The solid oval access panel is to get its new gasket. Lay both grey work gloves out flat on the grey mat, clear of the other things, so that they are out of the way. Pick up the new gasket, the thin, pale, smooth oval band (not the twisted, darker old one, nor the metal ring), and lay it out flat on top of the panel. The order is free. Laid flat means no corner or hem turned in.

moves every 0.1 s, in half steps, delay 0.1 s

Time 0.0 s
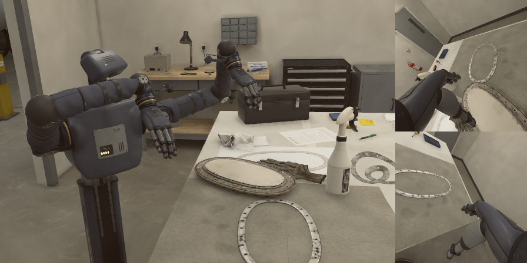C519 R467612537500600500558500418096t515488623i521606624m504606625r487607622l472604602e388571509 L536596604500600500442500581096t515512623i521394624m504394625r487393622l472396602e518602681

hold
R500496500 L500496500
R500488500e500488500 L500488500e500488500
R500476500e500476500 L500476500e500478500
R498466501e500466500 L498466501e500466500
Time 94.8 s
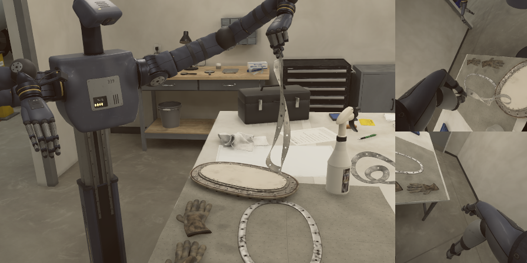C519 R394592497500600500558500418096t515488623i521606624m504606625r487607622l472604602e300561513 L567549591515598487564500576000t510460623i517451625m507455562r490457556l478458551e525540655

hold
hold
hold
hold
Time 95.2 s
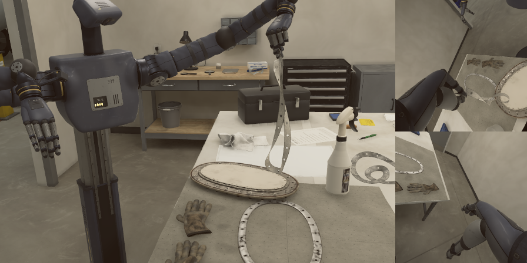C519 R394592497500600500558500418096t515488623i521606624m504606625r487607622l472604602e300561513 L567549591515598487564500576000t510460623i517451625m507455562r490457556l478458551e525540655

hold
hold
hold
hold
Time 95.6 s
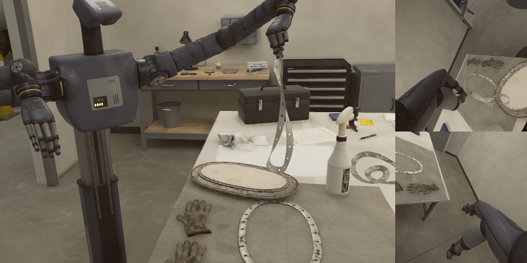C519 R394592497500600500558500418096t515488623i521606624m504606625r487607622l472604602e300561513 L567549591515598487564500576000t510460623i517451625m507455562r490457556l478458551e525540655

hold
hold
hold
hold
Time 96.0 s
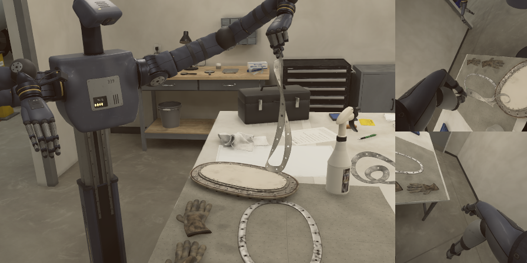C519 R394592497500600500558500418096t515488623i521606624m504606625r487607622l472604602e300561513 L567549591515598487564500576000t510460623i517451625m507455562r490457556l478458551e525540655

hold
hold
hold
hold
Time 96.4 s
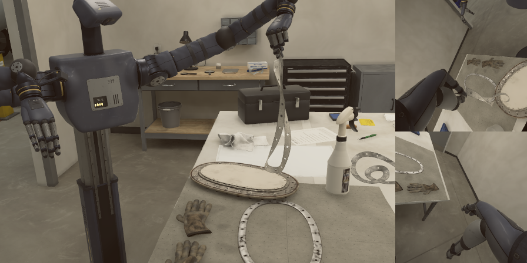C519 R394592497500600500558500418096t515488623i521606624m504606625r487607622l472604602e300561513 L567549591515598487564500576000t510460623i517451625m507455562r490457556l478458551e525540655

hold
hold
hold
Li509539473
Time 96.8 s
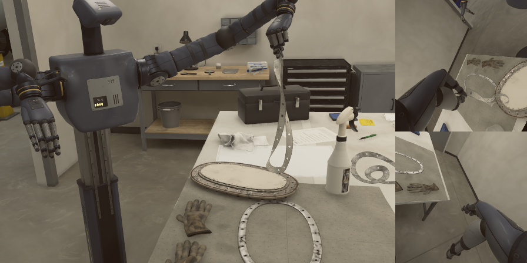C519 R394592497500600500558500418096t515488623i521606624m504606625r487607622l472604602e300561513 L567549591515598487564500576000t510460623i517451625m507455562r490457556l478458551e525540655

hold
hold
hold
hold
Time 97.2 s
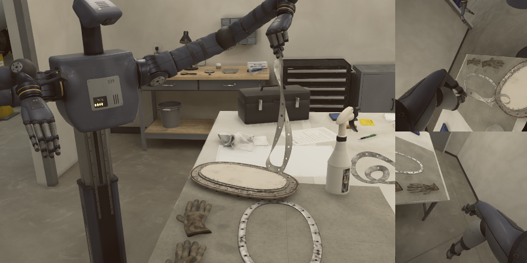C519 R394592497500600500558500418096t515488623i521606624m504606625r487607622l472604602e300561513 L567549591515598487564500576000t510460623i517451625m507455562r490457556l478458551e525540655

hold
hold
hold
hold
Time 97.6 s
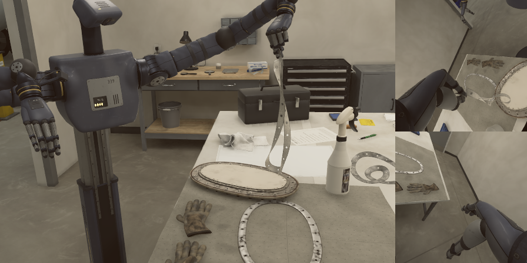C519 R394592497500600500558500418096t515488623i521606624m504606625r487607622l472604602e300561513 L567549591515598487564500576000t510460623i517451625m507455562r490457556l478458551e525540655

hold
hold
hold
hold
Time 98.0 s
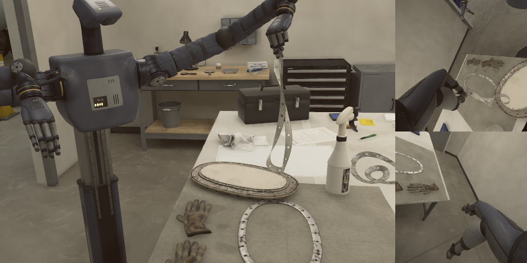C519 R394592497500600500558500418096t515488623i521606624m504606625r487607622l472604602e300561513 L567549591515598487564500576000t510460623i517451625m507455562r490457556l478458551e525540655

hold
hold
hold
hold
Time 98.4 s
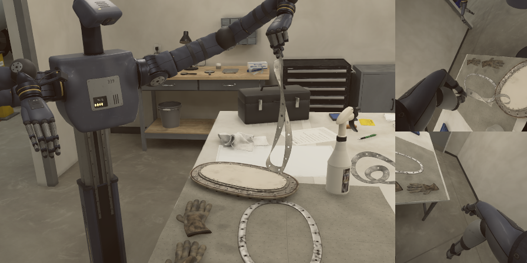C519 R394592497500600500558500418096t515488623i521606624m504606625r487607622l472604602e300561513 L567549591515598487564500576000t510460623i517451625m507455562r490457556l478458551e525540655

hold
hold
hold
hold
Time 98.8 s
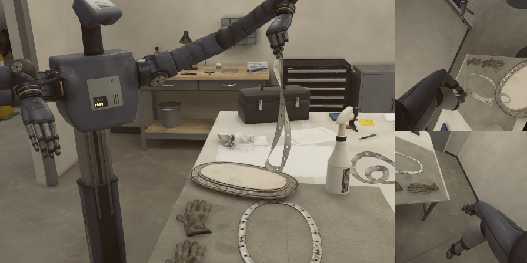C519 R394592497500600500558500418096t515488623i521606624m504606625r487607622l472604602e300561513 L567549591515598487564500576000t510460623i517451625m507455562r490457556l478458551e525540655

hold
hold
hold
hold
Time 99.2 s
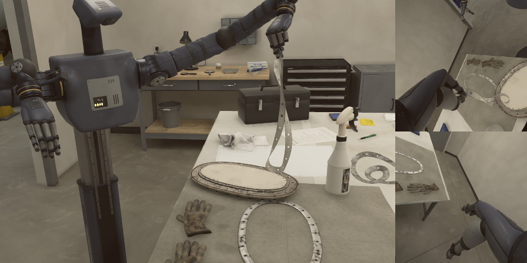C519 R394592497500600500558500418096t515488623i521606624m504606625r487607622l472604602e300561513 L567549591515598487564500576000t510460623i517451625m507455562r490457556l478458551e525540655

hold
hold
hold
hold
hold
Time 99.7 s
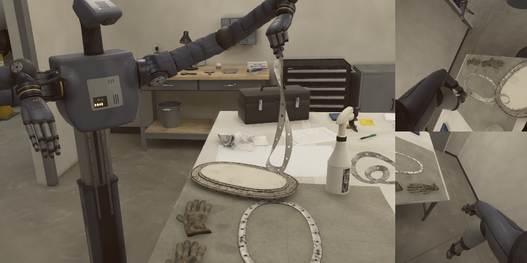C519 R394592497500600500558500418096t515488623i521606624m504606625r487607622l472604602e300561513 L567549591515598487564500576000t510460623i517451625m507455562r490457556l478458551e525540655

hold
hold
hold
hold
hold
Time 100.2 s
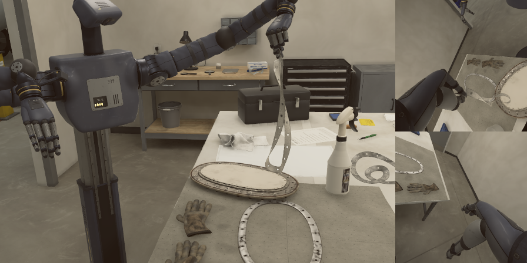C519 R394592497500600500558500418096t515488623i521606624m504606625r487607622l472604602e300561513 L567549591515598487564500576000t510460623i517451625m507455562r490457556l478458551e525540655

hold
hold
hold
hold
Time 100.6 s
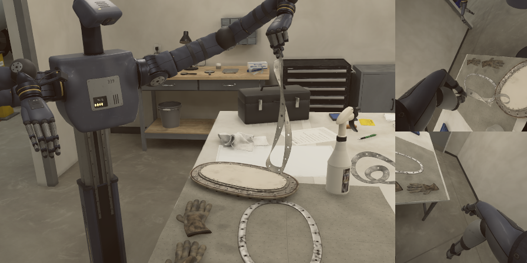C519 R394592497500600500558500418096t515488623i521606624m504606625r487607622l472604602e300561513 L567549591515598487564500576000t510460623i517451625m507455562r490457556l478458551e525540655

hold
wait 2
L504500499501494502500
L507502495501486502500
L510502492501480502500
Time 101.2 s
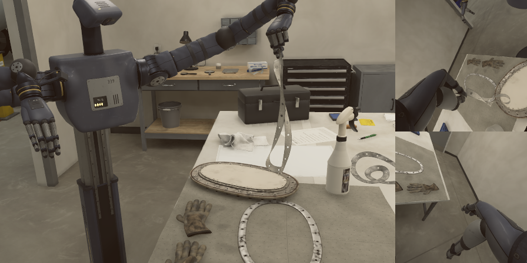C519 R394592497500600500558500418096t515488623i521606624m504606625r487607622l472604602e300561513 L568549591515598488562500578000t510460623i517451625m507455562r490457556l478458551e525540655

L511502490500478500500
L511504490500476500500t511461477
L512504491501474502500
L514504491501474502500
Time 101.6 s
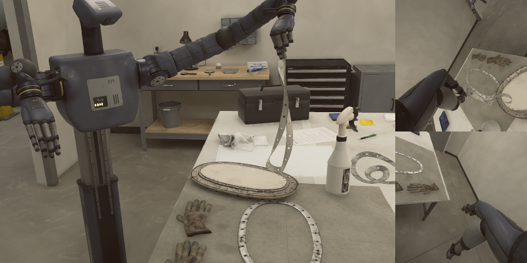C519 R394592497500600500558500418096t515488623i521606624m504606625r487607622l472604602e300561513 L570550589516598491548500588000t510460623i517451625m507455562r490457556l478458551e525540656

L513504489501472502500
L513504489501472502500
L515504488501470502500
L515504488501470502500
